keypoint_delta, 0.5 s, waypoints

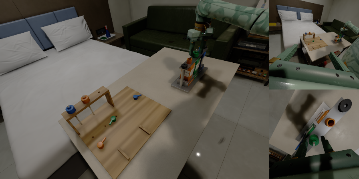R 297 336 629, 0 100 1, -99 0 -17, 46. L -18 84 -228, -25 35 90, 97 6 25, 110. Base. Camera 509, -8 67 74, 99 12 0

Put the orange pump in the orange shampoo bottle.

R499496500458499551546501449 L499501500 B500500500
